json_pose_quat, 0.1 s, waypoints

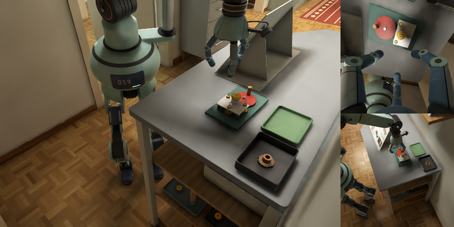R 373 295 154, 0 2 -100, 35 -94 -2, 69, tips 0 -43 146, 37 21 146, -37 21 146. Base. Camera 958 10 510, -74 14 -65, 20 98 -1
{"arm": {"position": [0.373, 0.295, 0.154], "rotation": [0.009, -0.984, -0.180, -0.003], "gripper": 0.069, "thumb": [0.000, -0.043, 0.146], "index": [0.037, 0.021, 0.146], "middle": [-0.037, 0.021, 0.146]}, "base": [0.000, 0.000, 0.000]}

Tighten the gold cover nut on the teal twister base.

{"arm": {"position": [0.353, 0.279, 0.161], "rotation": [0.007, -0.984, -0.175, 0.000], "gripper": 0.070, "index": [0.037, 0.022, 0.146]}}
